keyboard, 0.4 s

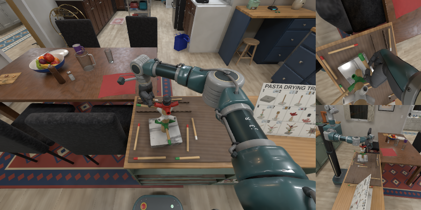R -41 494 393, 41 70 -59, -35 72 60, 1, tips 18 35 106, 19 57 108, 6 45 65, -10 42 57, -22 41 52. Base. Head 0 50. Camera 666, 0 77 64, 100 0 0

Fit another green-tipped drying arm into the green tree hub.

> a48 r16 s65 k8 q2 j2 x1 thumb 1 3 -1 index 1 -3 -2 middle 0 0 -1 ring 0 0 -1 little 0 0 -1
